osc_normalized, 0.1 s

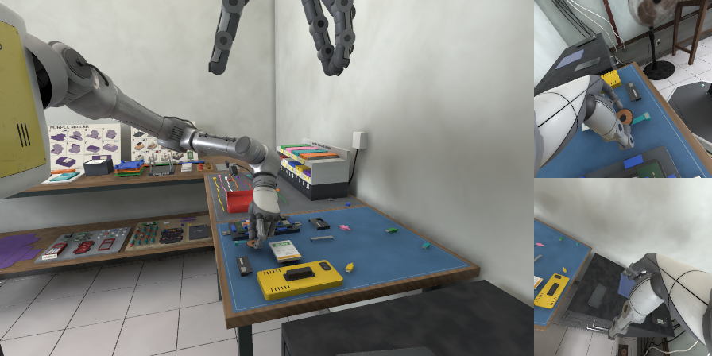R 514 -68 409, 0 0 -100, 100 0 0, 104, tips 9 -10 133, 25 112 135, 7 113 135, -11 113 131. L 477 264 20, -24 -8 -97, -26 97 -2, 21, tips 15 -25 122, 17 -75 124, 7 -48 68, -11 -47 60. Base. Camera 491 -381 364, 4 97 -25, 100 -4 -2

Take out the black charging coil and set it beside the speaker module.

[0.000, 0.000, 0.000, 0.000, 0.000, 0.000, -1.00, 0.000, 0.000, 0.000, 0.000, 0.000, 0.000, 0.000, 0.000, 0.000, 0.000, 0.000, 0.000, 0.000, -0.001, -0.024, 0.000, 0.000, 0.000, 0.90, 0.000, 0.000, 0.000, 0.000, 0.000, 0.000, 0.000, 0.000, 0.000, 0.000, 0.000, 0.000, 0.000, 0.000, 0.000]
